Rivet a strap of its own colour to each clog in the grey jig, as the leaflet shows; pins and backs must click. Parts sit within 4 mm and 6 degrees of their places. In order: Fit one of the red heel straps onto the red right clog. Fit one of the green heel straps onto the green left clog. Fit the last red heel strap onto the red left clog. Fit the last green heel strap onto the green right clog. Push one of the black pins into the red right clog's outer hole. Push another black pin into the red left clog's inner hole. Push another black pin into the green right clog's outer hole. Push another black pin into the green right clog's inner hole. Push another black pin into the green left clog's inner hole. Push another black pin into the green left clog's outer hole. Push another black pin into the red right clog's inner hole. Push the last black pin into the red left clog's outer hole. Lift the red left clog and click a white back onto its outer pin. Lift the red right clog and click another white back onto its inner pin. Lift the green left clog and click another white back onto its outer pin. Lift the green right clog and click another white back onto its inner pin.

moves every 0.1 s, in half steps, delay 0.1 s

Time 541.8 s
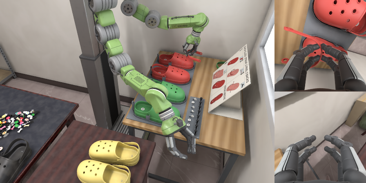C541 R538676360543561434413508451021t518481647i518519647m482519647r482481647e469642467 L580692574480598507402480499000t519507647i518492647m482494646r482508645e516631582

L497496521
Lt499483491i500525486m500522488r500479489
Li500524487m500521489r500480490
hold
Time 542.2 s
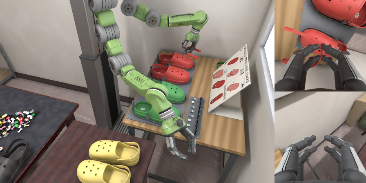C541 R538676360543561434413508451021t518481647i518519647m482519647r482481647e469642467 L579690580478597509402478498000t519507647i518492647m482494646r482508645e516630583

B499500500
B492500500
B480500500
L494498503500500500500 B465500500
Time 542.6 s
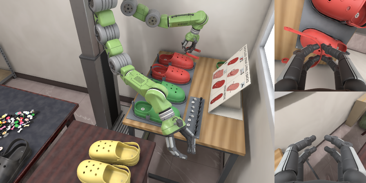C541 R537677360543561434413507451021t518481647i518519647m482519647r482481647e468642467 L579691580478597509403478498000t519507647i518492647m482494646r482508646e515630583

B453499500
B444499500
B440500500
B439500500
